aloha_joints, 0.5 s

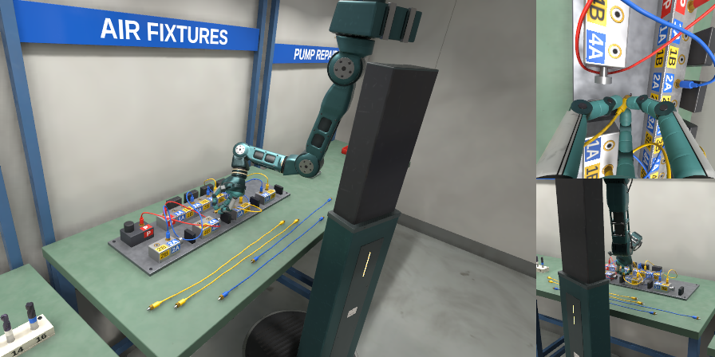R joints -33 5 88 33 -102 33, 341 270 63, 25 37 -89, 97 -11 23, 9, tips 0 -14 152, 9 5 151, -13 7 152. Torso joints 831. Base. Camera -656 835 730, 72 -56 -41, -57 -81 12
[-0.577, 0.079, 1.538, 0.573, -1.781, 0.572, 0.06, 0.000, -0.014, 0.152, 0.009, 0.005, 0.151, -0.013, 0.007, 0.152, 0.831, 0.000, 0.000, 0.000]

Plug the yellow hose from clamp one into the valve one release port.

[-0.576, 0.074, 1.526, 0.573, -1.777, 0.566, 0.00, 0.000, -0.013, 0.151, 0.009, 0.005, 0.151, -0.008, 0.005, 0.150, 0.831, 0.000, 0.000, 0.000]
